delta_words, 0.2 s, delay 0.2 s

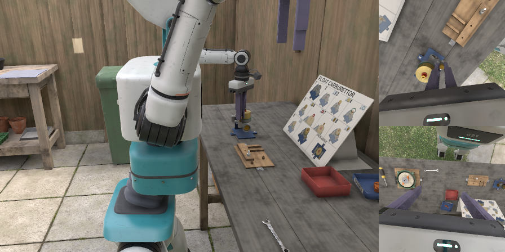R 241 95 828, 0 100 0, -1 0 100, 128. L 215 481 1398, -1 100 0, -67 0 -74, 14. Base. Camera 1437, -1 35 94, 100 2 0

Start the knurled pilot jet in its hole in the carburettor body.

R right 0 L down 3 away 1 cw 11 close 14 B500500500
